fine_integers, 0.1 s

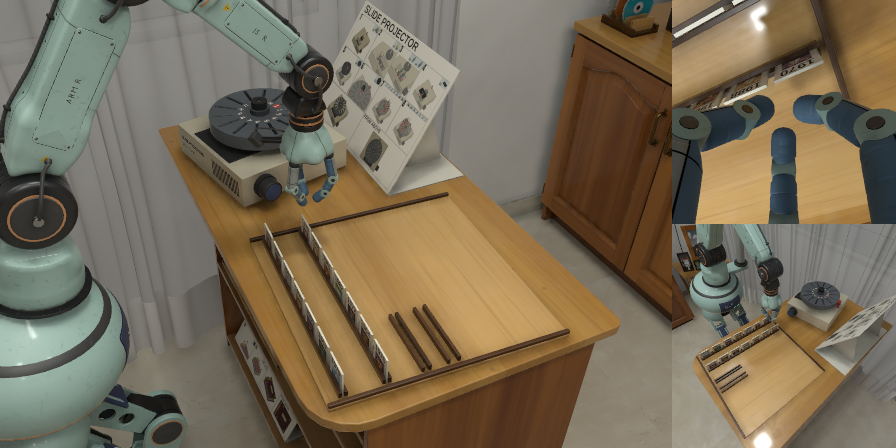R 425 30 133, 0 1 -100, 85 53 0, 16, tips 0 -16 147, 14 8 146, -14 8 147. Base. Camera 9 -994 918, 33 72 -61, 91 -42 0
42503,3020,13284,-15228,-27432,-71,1605,0,-1620,14673,1404,766,14624,-1387,775,14651,0,0,0

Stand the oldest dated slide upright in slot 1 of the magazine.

42082,-2005,11944,-12252,-28962,99,1643,0,-1630,14674,1443,777,14639,-1409,765,14676,0,1,0
